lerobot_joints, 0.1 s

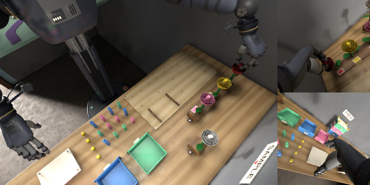R joints 43 82 -63 133 -142 59 -117, 430 -310 214, 0 0 -100, 100 0 0, 96, tips 15 -12 123, 21 106 124, 4 106 125, -13 107 122, -28 104 102. L joints 39 54 -19 63 62 -62 -12, 614 547 204, 0 -1 -100, -100 0 0, 9, tips 15 -34 124, 24 -58 125, 6 -59 125, -10 -43 56, -22 -42 51. Torso joints 820. Base. Camera 772 -32 742, -48 21 -85, 54 84 -10
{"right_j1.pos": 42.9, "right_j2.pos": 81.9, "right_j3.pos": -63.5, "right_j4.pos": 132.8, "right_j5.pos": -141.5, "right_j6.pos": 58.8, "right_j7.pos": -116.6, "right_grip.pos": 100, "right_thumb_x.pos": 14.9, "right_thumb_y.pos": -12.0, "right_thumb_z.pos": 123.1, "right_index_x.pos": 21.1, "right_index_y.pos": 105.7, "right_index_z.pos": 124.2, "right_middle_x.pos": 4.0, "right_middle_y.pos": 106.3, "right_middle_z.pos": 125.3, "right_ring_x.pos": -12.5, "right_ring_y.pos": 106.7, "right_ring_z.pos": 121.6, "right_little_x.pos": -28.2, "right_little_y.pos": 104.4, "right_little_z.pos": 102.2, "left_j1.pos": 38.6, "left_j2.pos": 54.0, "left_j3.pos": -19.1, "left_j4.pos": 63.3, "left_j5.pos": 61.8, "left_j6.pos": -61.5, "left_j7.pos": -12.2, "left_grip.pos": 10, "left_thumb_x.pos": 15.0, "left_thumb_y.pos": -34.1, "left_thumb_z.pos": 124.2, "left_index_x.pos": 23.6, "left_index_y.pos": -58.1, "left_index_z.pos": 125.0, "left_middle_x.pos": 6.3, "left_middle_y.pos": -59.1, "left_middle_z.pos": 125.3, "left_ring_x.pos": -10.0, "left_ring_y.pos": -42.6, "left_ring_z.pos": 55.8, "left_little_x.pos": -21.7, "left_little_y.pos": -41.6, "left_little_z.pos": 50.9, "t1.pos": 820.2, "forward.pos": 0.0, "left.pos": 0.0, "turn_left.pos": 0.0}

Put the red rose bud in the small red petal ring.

{"right_j1.pos": 42.9, "right_j2.pos": 81.9, "right_j3.pos": -63.5, "right_j4.pos": 132.8, "right_j5.pos": -141.5, "right_j6.pos": 58.8, "right_j7.pos": -116.6, "right_grip.pos": 100, "right_thumb_x.pos": 14.9, "right_thumb_y.pos": -12.0, "right_thumb_z.pos": 123.1, "right_index_x.pos": 21.1, "right_index_y.pos": 105.6, "right_index_z.pos": 124.2, "right_middle_x.pos": 3.9, "right_middle_y.pos": 106.3, "right_middle_z.pos": 125.3, "right_ring_x.pos": -12.6, "right_ring_y.pos": 106.7, "right_ring_z.pos": 121.6, "right_little_x.pos": -28.2, "right_little_y.pos": 104.3, "right_little_z.pos": 102.2, "left_j1.pos": 38.6, "left_j2.pos": 54.0, "left_j3.pos": -19.1, "left_j4.pos": 63.4, "left_j5.pos": 61.8, "left_j6.pos": -61.5, "left_j7.pos": -12.2, "left_grip.pos": 0, "left_thumb_x.pos": 15.0, "left_thumb_y.pos": -39.1, "left_thumb_z.pos": 123.2, "left_index_x.pos": 22.6, "left_index_y.pos": -55.1, "left_index_z.pos": 125.0, "left_middle_x.pos": 6.3, "left_middle_y.pos": -56.1, "left_middle_z.pos": 124.3, "left_ring_x.pos": -10.2, "left_ring_y.pos": -42.8, "left_ring_z.pos": 55.5, "left_little_x.pos": -21.3, "left_little_y.pos": -41.6, "left_little_z.pos": 50.9, "t1.pos": 820.2, "forward.pos": 0.0, "left.pos": 0.0, "turn_left.pos": 0.0}
